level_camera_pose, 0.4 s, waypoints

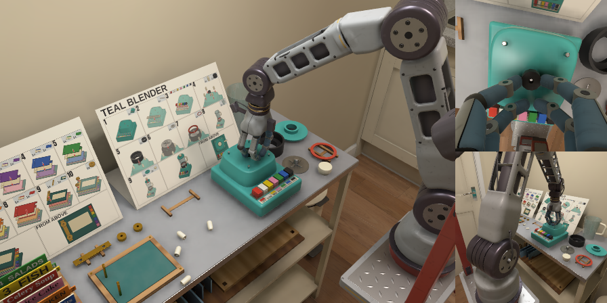R 97 804 981, -1 100 2, 59 -1 80, 22, tips 19 -18 146, 18 20 147, -18 10 144, -18 -10 144. Base. Camera 924, 2 63 77, 100 -2 0
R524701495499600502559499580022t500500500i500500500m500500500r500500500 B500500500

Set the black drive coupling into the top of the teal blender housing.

R520701493501600502600499501007t500505499i501492497m500502501r500498501
